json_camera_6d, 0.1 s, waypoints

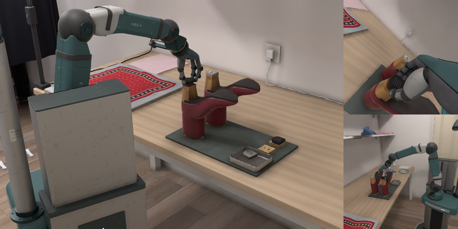R 63 -128 1705, 4 90 43, 70 -33 63, 34, tips 16 22 124, 21 71 126, 4 71 125. Base. Camera 852, -4 -90 -43
{"arm": {"position": [0.063, -0.128, 1.705], "rotation": [-0.712, -0.276, 0.645, 0.701, -0.328, 0.633], "gripper": 0.034, "thumb": [0.016, 0.022, 0.124], "index": [0.021, 0.071, 0.126], "middle": [0.004, 0.071, 0.125]}, "base": [0.000, 0.000, 0.000]}

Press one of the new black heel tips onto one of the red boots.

{"arm": {"position": [0.063, -0.122, 1.708], "rotation": [-0.703, -0.281, 0.654, 0.711, -0.324, 0.625], "gripper": 0.019, "thumb": [0.018, 0.044, 0.118], "index": [0.020, 0.055, 0.121], "middle": [0.004, 0.063, 0.123]}, "base": [0.001, 0.000, 0.000]}
